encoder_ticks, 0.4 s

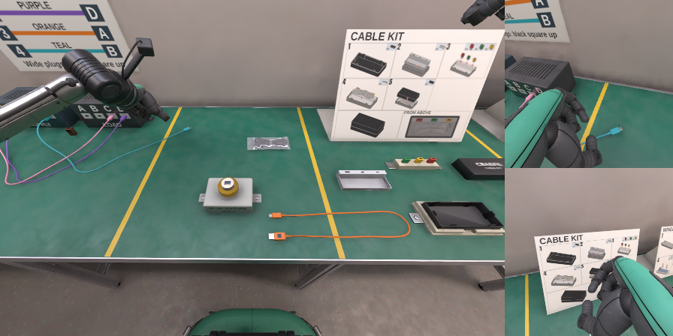R joints 129 74 -78 108 78 -89 78, 546 -327 321, 26 33 -91, 78 -62 0, 4, tips 17 33 106, 18 61 108, 7 44 74, -10 40 66, -21 39 60. L joints 81 59 -62 104 46 -71 92, 651 256 90, 28 -35 -89, -77 -64 1, 11, tips 17 -29 107, 17 -66 108, 6 -44 74, -10 -40 66, -22 -39 59. Torso joints 154. Base. Head 0 35. Camera 192 0 389, 65 0 -76, 0 -100 0
3519,2889,1155,3273,2940,1030,2939,4,17,33,106,18,61,108,7,44,74,-10,40,66,-21,39,60,2971,2720,1338,3228,2576,1235,3099,11,17,-29,107,17,-66,108,6,-44,74,-10,-40,66,-22,-39,59,154,0,0,2048,2047,2451

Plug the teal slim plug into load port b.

3520,2889,1156,3273,2940,1029,2938,4,17,32,107,18,62,108,7,44,74,-10,40,66,-21,39,60,2947,2662,1295,3163,2514,1289,3137,11,17,-28,107,17,-66,108,6,-44,74,-10,-41,66,-21,-39,59,154,0,0,2048,2047,2450
